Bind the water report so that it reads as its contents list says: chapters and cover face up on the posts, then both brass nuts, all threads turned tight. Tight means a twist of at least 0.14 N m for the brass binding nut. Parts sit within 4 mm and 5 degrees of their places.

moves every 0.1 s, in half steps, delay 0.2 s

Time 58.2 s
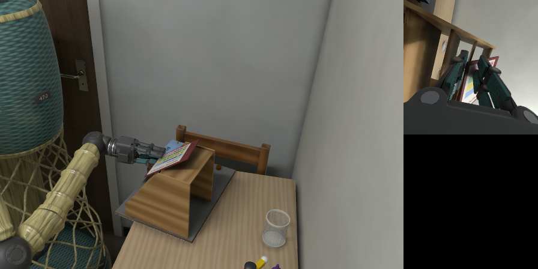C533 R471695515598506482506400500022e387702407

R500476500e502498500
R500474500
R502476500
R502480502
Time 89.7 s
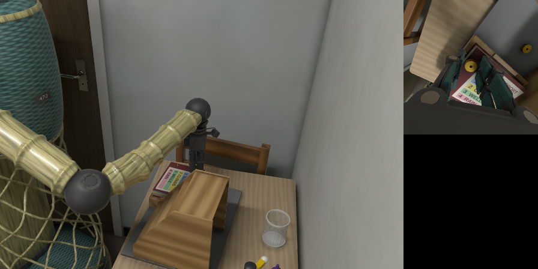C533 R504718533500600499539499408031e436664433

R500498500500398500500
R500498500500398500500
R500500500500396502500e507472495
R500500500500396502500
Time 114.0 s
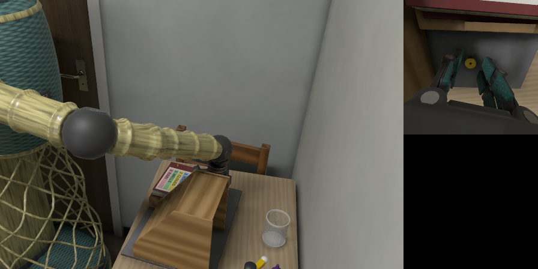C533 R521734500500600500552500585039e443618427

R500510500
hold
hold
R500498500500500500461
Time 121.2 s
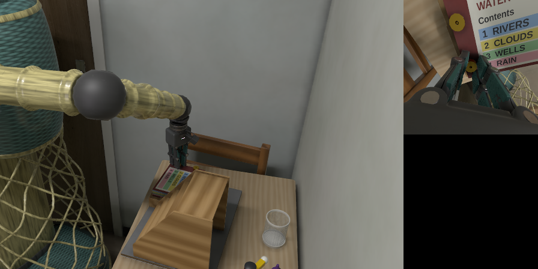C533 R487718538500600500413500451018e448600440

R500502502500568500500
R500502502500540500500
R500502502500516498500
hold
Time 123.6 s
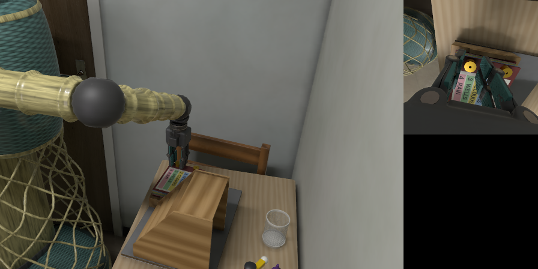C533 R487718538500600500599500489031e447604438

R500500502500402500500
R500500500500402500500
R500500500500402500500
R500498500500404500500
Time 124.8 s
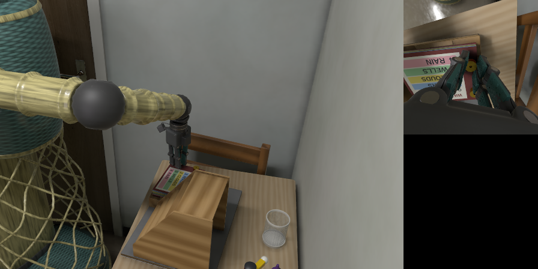C533 R487718538500600500578500562018e447605437

R500500502500600500500
R500500502500602500500
R500500502502602498500
R500500502502600498500
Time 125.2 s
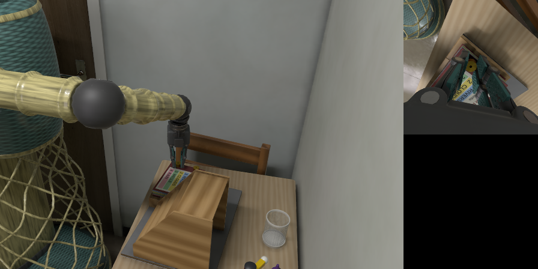C533 R487718538500600500598500480018e447604438

R500498502500600500500e500500500
R500498502500602500500
R500498502502602500500
R500498502502600500500
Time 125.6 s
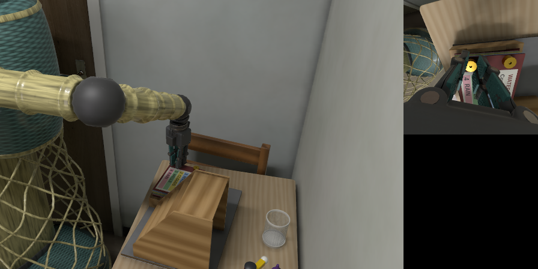C533 R487718538500600500557500418018e448603439

R500498502500600498500
R500498502500600500500
R500498502502602500500
R500498502502602498500e500498502
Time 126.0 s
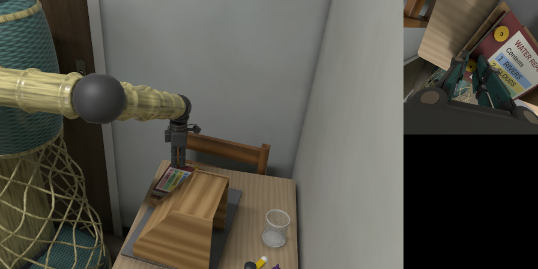C533 R487718538500600500483500401018e448601440

R500498502500600498500
R500498502502602500500
R500498502502602500500
R500498502502600500500
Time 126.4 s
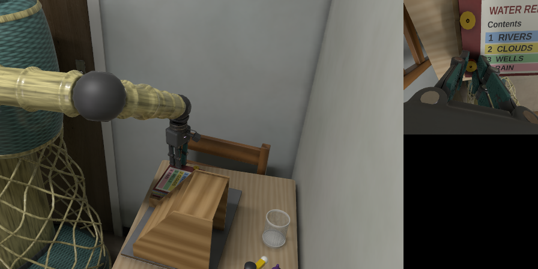C533 R487718538500600500425500434018e448600440

R500498502502596500500
R500498502500580500500
R500498502500560500500
R500498502500532498500
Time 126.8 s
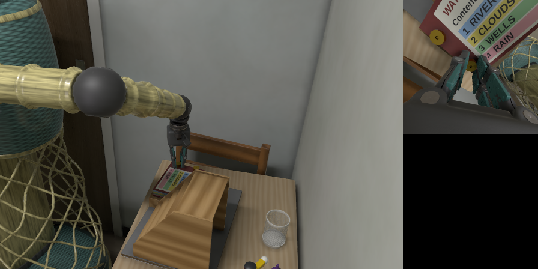C533 R487718538500600500400500498018e448598441

hold
R500498502500502500500
hold
R500498502500494500513
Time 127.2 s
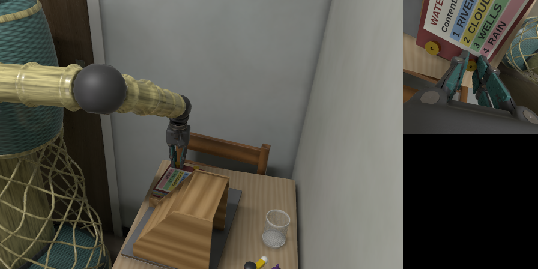C533 R487718538500600499401500513018e448597442

R500498502500476500500
R500500500500452500500
R500500498500426500500
R500500500500408500500
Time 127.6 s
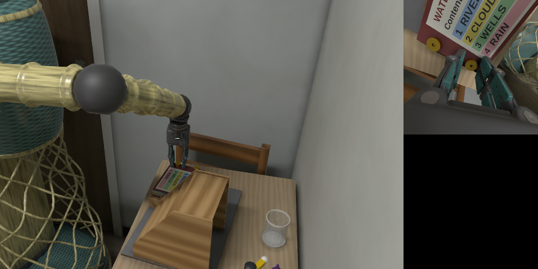C533 R487718538500600500400500494031e448598442

R498500500500400500500
R498500500500398500500
R500500500500396500500
R502500500500396500500
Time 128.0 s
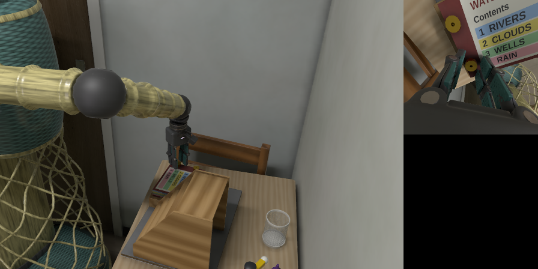C533 R487718538500600500438500422031e448600440

R500500500498398500500
R500500500498398500500
R500498500500398500500
R500498500500398500500
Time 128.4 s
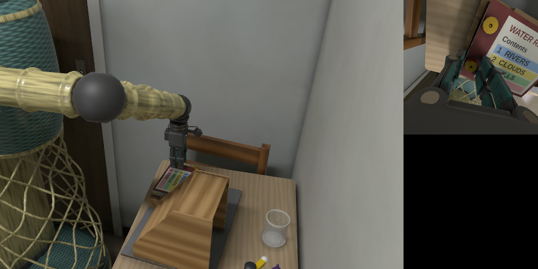C533 R487718538500600500502500400031e448601440

R498500500500396500500
R498502500500396500500
R500500500500398500500
R500500500498398500500
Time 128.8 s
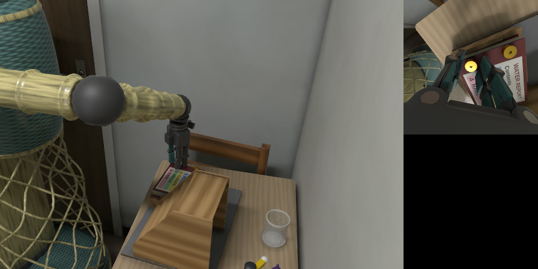C533 R487718538500600500572500430031e447603438

R500500500498398500500
R500500502500398500500
R500500502500396500500
R500500500500398500500
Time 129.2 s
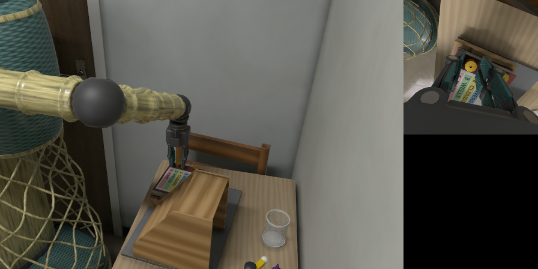C533 R487718538500600500600500501031e447604438

R500498500500402500500
R500498500500420500500
R500500500498448500469
R500500500498496500500
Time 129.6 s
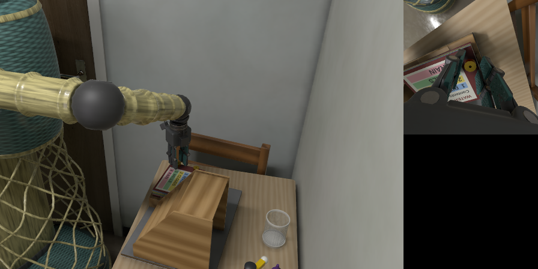C533 R487718538500600500575500566031e447605437

R500500500500540500500
R500500502502574500500
R500500502502592500500e500504498
R500498502500600500500
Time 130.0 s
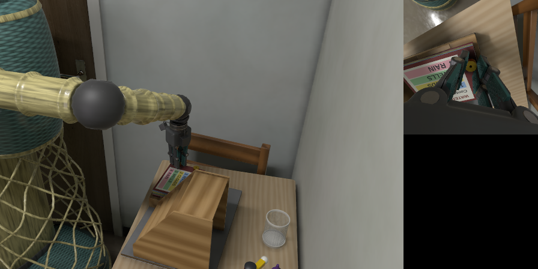C533 R487718538500600500588500548019e447604438

R500498502500602500500
R500498502500602500500
R500498502500602500500
R500498502500600498500
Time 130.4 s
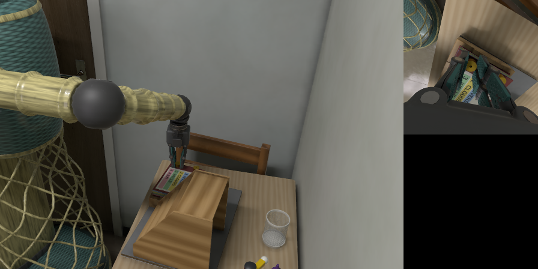C533 R487718538500600500593500464019e447604438

R500498502500600498500e500500500
R500498502502600500500
R500498502502600500500
R500498502502602498500
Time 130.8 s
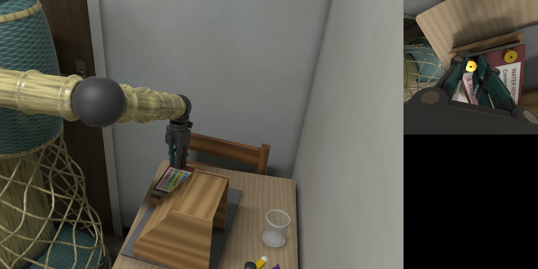C533 R487718538500600500551500414019e447603438

R500498502500602498500
R500498502500600500500
R500498502502600500500
R500498502502602500500
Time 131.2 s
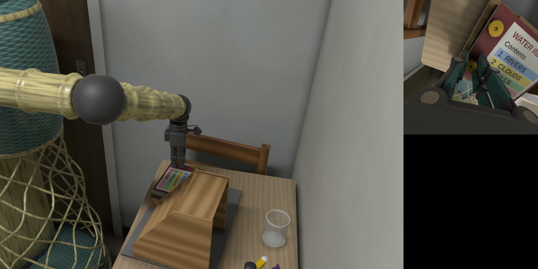C533 R487718538500600500468500405019e448602439

R500498502502602500500
R500498502500602498500
R500498502500600498500
R500498502502594500500e500498502
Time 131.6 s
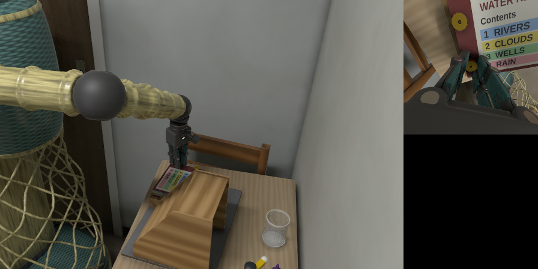C533 R487718538500600499411500455019e448599441

R500498502502576500500
R500498502502554500500
R500498502500528498500
hold
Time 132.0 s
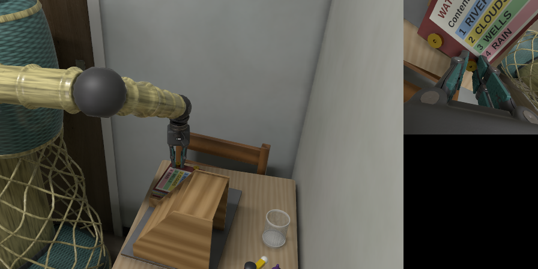C533 R487718538500600500400500504019e448598441

hold
R500498502502476500513
R500498502502450500500
R500498500500424500500
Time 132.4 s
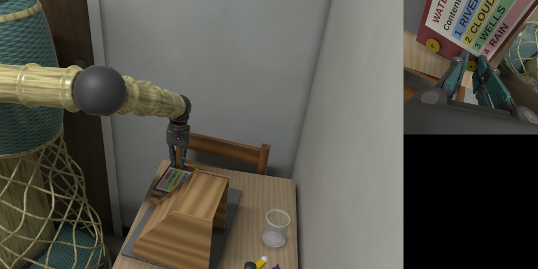C533 R487718538500600500400500494029e448598441

R500500500498406500500
R500500500500398500500
R498500500500398500500
R500500500500398500500
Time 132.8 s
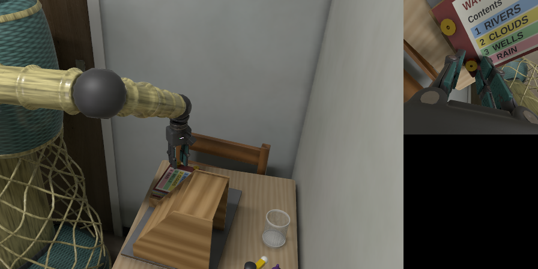C533 R487718538500600500428500430032e448600440

R500500500500398500500
R500500500500398500500
R500500500500398500500
R500500498500398500500
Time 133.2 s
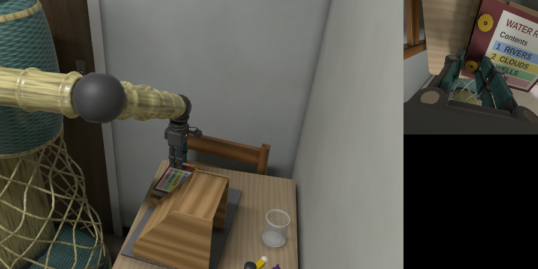C533 R487718538500600500498500400032e448602439

R500500500498398500500
R498500500498398500500
R498500502500396500500
R500500500500398500500
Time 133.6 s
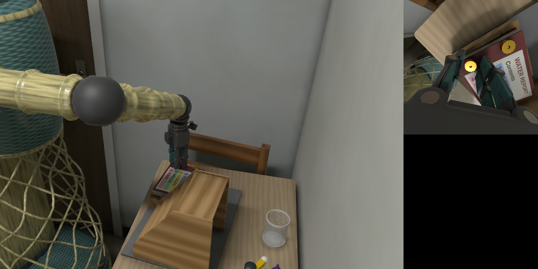C533 R487718538500600499569500428032e448603439

R500500500500398500500
R500500500500398500500
R500500500500398500500
R500498500500398500500
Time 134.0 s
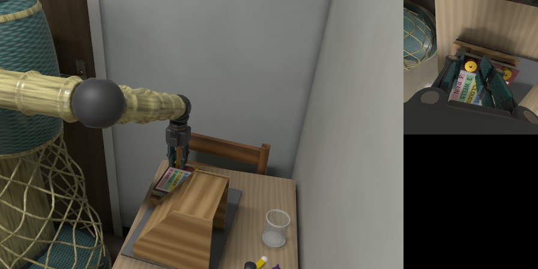C533 R487718538500600500600500498032e447604438

R500498500498396500500
R500500500498396500500
R500500502500398500500
R500500500500398500500
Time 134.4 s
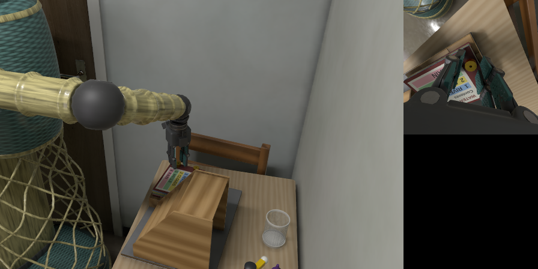C533 R487718538500600500572500569032e447605438

R500500500500398500500
R500500500500398500500
R500500500498398500500
R498500500498396500500
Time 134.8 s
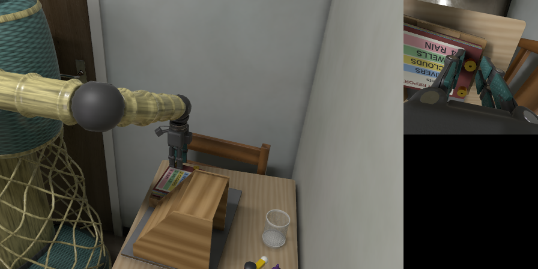C533 R487718538500600500503500600032e447606437

R498500500500396500500
R500500500500398500500
R500500500500412500500
R500500502500434500500
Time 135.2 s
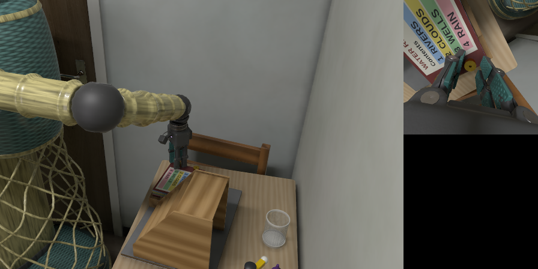C533 R487718538500600500432500573032e447606437

R500500500500460500500
hold
hold
hold
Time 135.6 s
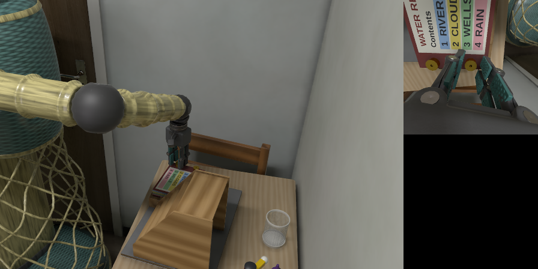C533 R487718538500600500416500554032e447606437

R500500502500522500468
R500498502500548500500
R500498500500574500500
R500500500500590500500e500500500
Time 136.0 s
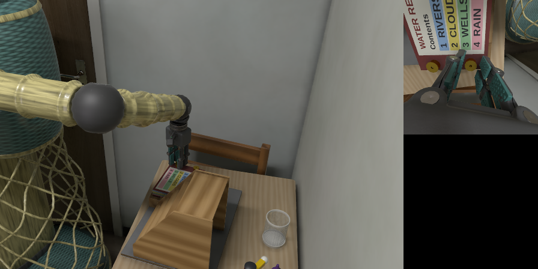C533 R487718538500600500432500573019e447606437

R500500500500598500500
R500498500500600500500
R500498500500598500500
R498498502500598500500e500504498
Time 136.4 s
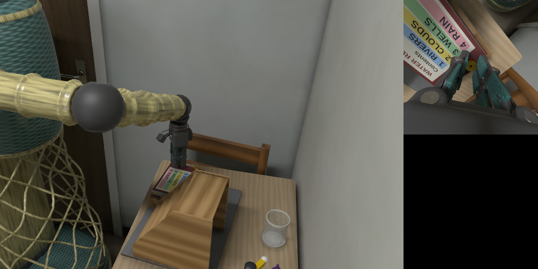C533 R487718538500600500490500600019e447605437

R498498502500600500500
R500498502502600500500
R500498502502598500500
R500498502502598498500
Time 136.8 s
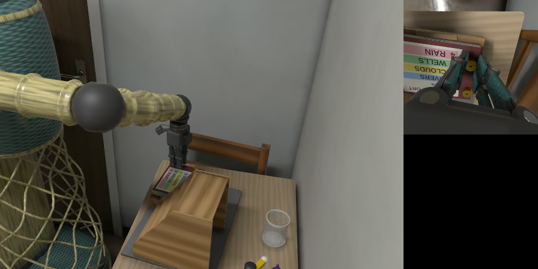C533 R487718538500600500568500573019e447606437

R500498502500600498500
R500498502502600500500
R500498502502598500500
R500498502502598500500
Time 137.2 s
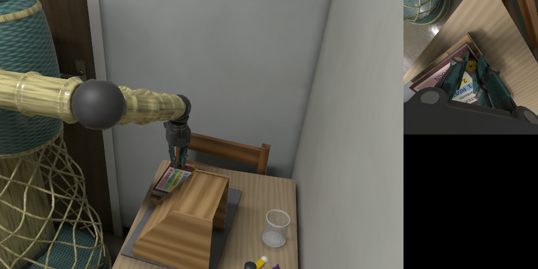C533 R487718538500600500599500515019e447604438

R500498502500600500500
R502498502500600500500e500500500
R502498502500598498500
R502498502502598498500
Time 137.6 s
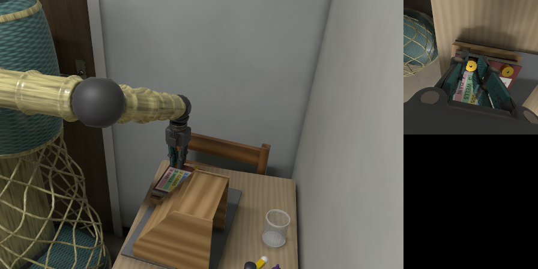C533 R487718538500600499577500436019e447604438

R500498502502600498500
R500498502500600500500
R500498502500600500500
R500498502500596500500
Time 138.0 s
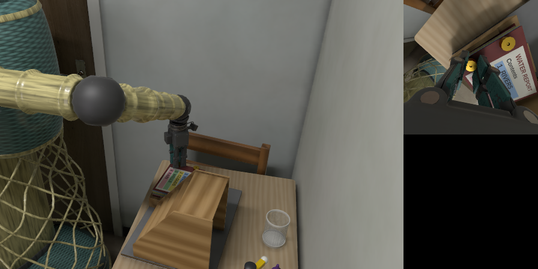C533 R487718538500600500522500402019e448602439

R500498502502580498500e500498502
R500498502502560498500
R500498502500532500500
R500498502500512500500
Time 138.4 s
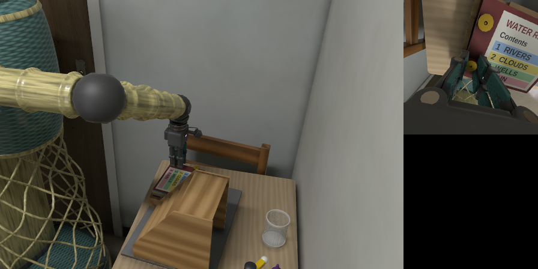C533 R487718538501600500462500407019e448601439

hold
hold
R500498502500476500513
R500498502500452500500
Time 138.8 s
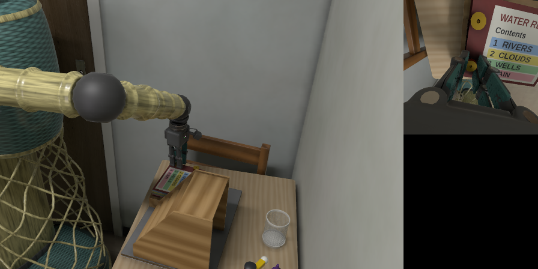C533 R487718538501600499457500410019e448601440

R500498500500426500500
R500500498500406500500
R500500498500400500500
R500500500500398500500
